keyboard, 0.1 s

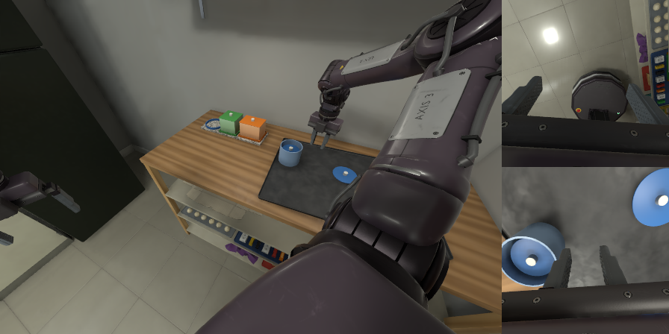R 281 419 570, -1 100 0, 75 1 -66, 36. L -491 368 191, 0 100 0, 74 0 67, 110. Base. Head -42 44. Camera 554, 0 70 72, 100 0 0

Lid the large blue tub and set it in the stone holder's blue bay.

R> d20 f7 s9
